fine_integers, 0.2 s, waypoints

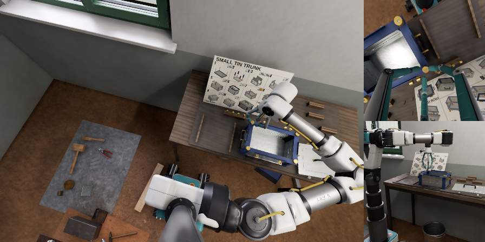R 486 -262 153, 0 0 -100, 85 53 0, 27, tips 0 -20 199, 18 9 199, -17 10 199. Base. Camera 43 7 1052, 34 11 -93, 29 -96 -1
48616,-26211,15318,15158,27489,61,2711,0,-1987,19944,1824,922,19933,-1695,978,19942,0,0,0

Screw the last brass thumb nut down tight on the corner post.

46748,-29101,17091,15174,27499,49,2893,0,-2087,19944,1848,1005,19930,-1825,1026,19970,3,-6,0
